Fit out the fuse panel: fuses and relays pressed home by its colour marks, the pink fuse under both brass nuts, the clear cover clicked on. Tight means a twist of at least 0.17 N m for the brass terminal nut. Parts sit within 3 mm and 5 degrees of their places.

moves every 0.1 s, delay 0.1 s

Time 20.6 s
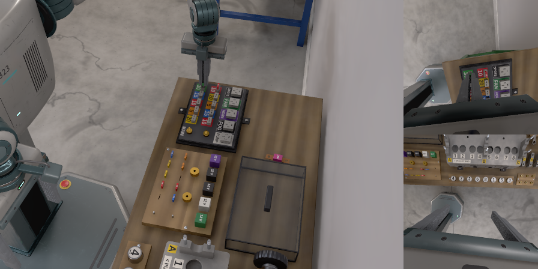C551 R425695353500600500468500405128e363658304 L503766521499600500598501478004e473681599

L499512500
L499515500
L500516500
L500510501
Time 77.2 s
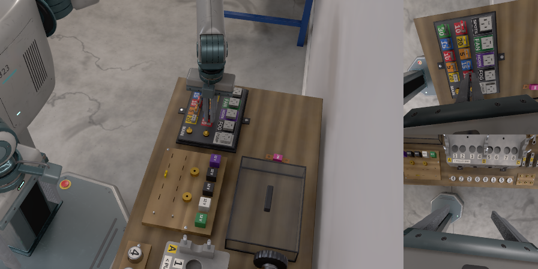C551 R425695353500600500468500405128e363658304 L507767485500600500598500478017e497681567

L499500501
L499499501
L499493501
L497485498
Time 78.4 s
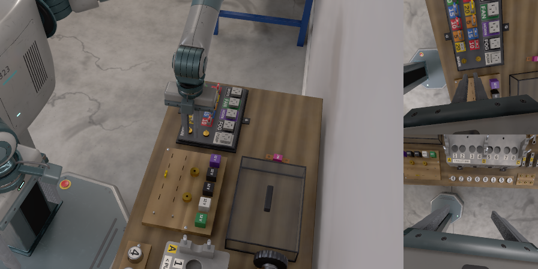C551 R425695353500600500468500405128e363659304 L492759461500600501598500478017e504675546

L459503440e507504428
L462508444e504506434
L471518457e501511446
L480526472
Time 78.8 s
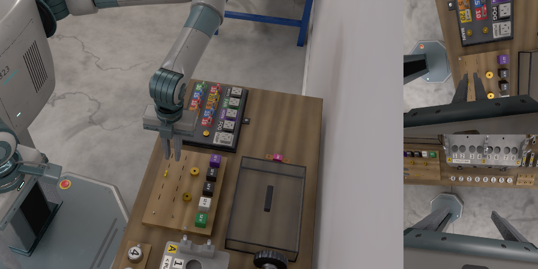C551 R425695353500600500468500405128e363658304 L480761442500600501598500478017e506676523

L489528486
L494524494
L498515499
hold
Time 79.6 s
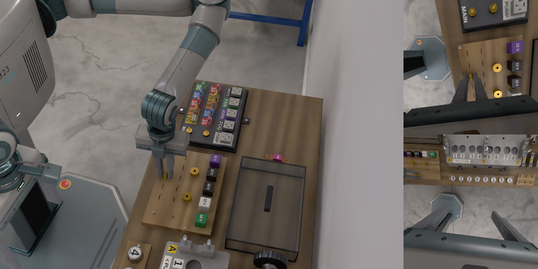C551 R425695353500600500468500405128e363658304 L476770436500600500598500478017e507683513

L500499501500500500483
hold
hold
hold
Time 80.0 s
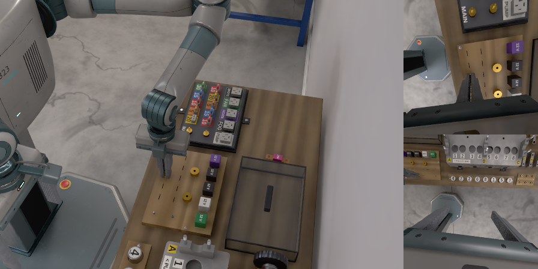C551 R425695353500600500468500405128e363658304 L476770436500600500598500479004e507683513

L499498501
L499493501
L500485502
L503475508
L506468518
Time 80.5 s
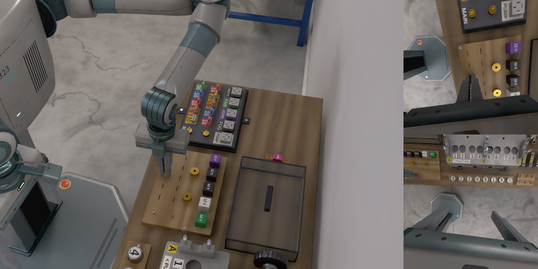C551 R425695353500600500468500405128e363658304 L476768437500600500598500478004e506682514

L512471534
L518479550
L522488560e496492568
L523494565e492494571
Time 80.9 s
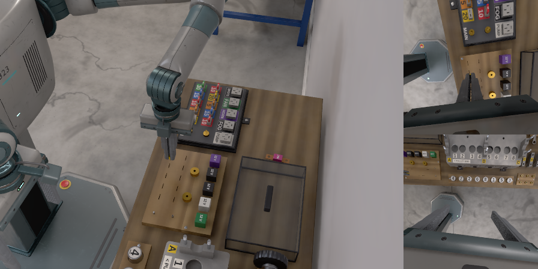C551 R425695353500600500468500405128e363658304 L481760447500600500598500478004e506676524

L524498566e488497571
L524499566e484499572
L523501565e481502569
L521503562e479503565
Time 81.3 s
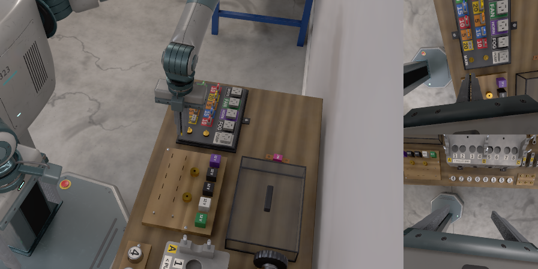C551 R425695353500600500468500405128e363659304 L488759467500600499598500478004e503675547

L518507554
L515510544
L510513530
L506513519
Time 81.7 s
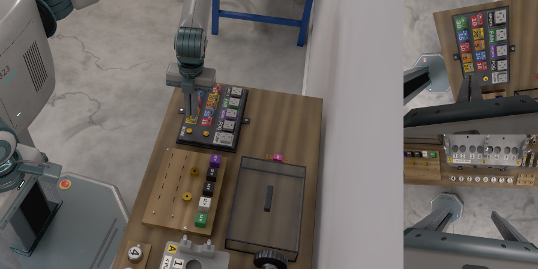C551 R425695353500600500468500405128e363659304 L494761484500600499598500478004e497676566

L503510510
hold
hold
hold
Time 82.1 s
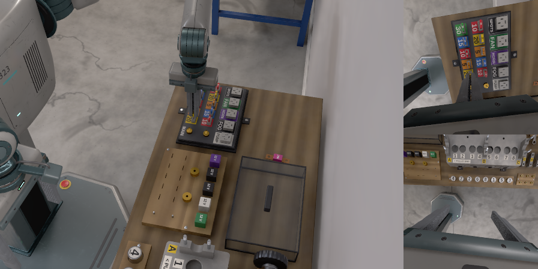C551 R425695353500600500468500405128e363659304 L496764487500600500598500479004e495679570

hold
L499502500
L499505500
L499507501
L499508501
L499510501
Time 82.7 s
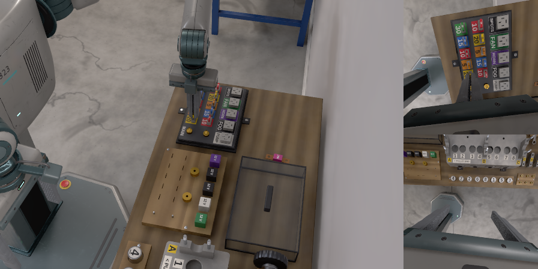C551 R425695353500600500468500405128e363659304 L495766487500600500598500479004e495679570

L499512501
L499514501
L499514501
L499510501
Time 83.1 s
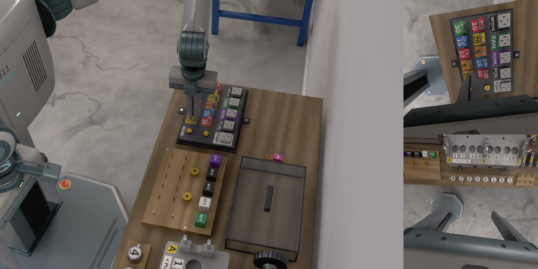C551 R424695353500600500468500405128e363658304 L495767487500600500598500478004e495681570

L499506501
L499501501
L499498501
L499497501
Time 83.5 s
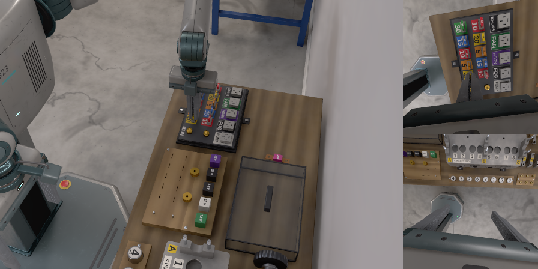C551 R425695353500600500468500405128e363659304 L495767487500600500598500479004e495681570

hold
hold
hold
hold
L499498501
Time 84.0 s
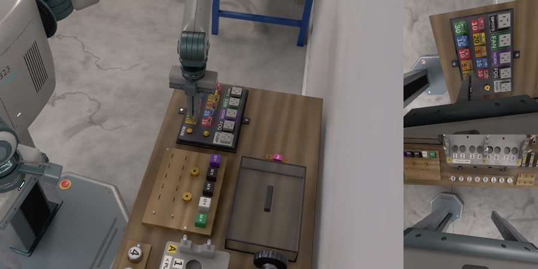C551 R425695353500600500468500405128e363659304 L495767487500600500598500478004e495681570

L499500501500500500513
hold
hold
hold
L500499501
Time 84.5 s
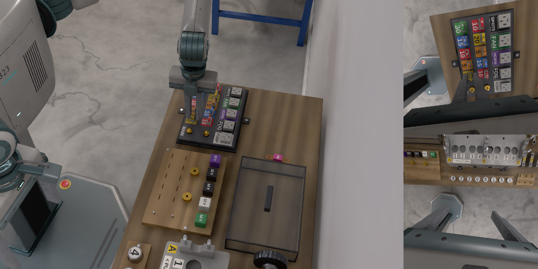C551 R425695353500600500468500405128e363659304 L495767487500600500598500479017e495681570

L500493501
L500485498
L502479487e506486486
L505476473500500500520e512484471
L510480456e518485456
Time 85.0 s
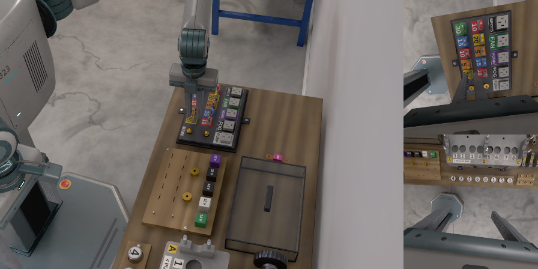C551 R425695353500600500468500405128e363658304 L496764486500600500598500479017e495679570

L513487443
L514492435
L514496432
L514498432
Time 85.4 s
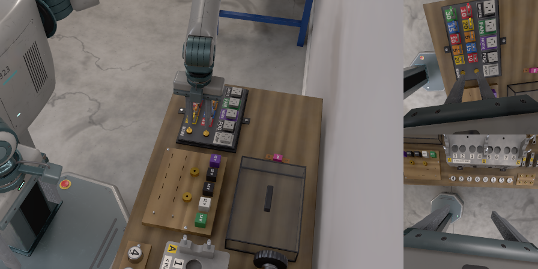C551 R425695353500600500468500405128e363659304 L500759471500600500598500479037e501675554

L514500432
L514502434e509505434
L514507438e505505437
L511515451e503511450
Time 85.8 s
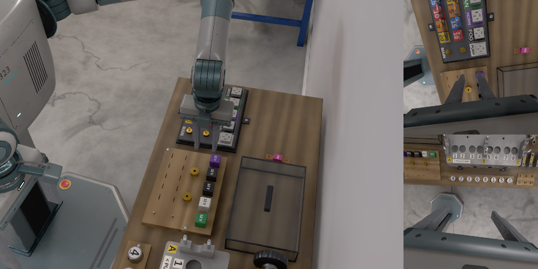C551 R425695353500600500468500405128e363659304 L504759449499600501598501479037e506676532

L508522465e501515464
L504523481
L502520492
L500513498
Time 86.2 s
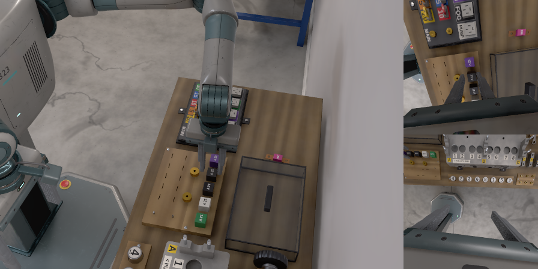C551 R425695353500600500468500405128e363659304 L508765435499600501598501479037e507679519

hold
hold
hold
hold
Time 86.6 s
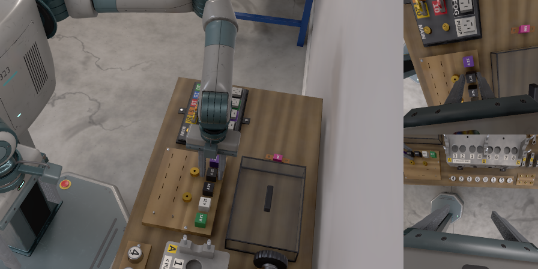C551 R425695353500600500468500405128e363659304 L508768435500600500598500479037e507682518

hold
hold
L500499501500500500463
hold
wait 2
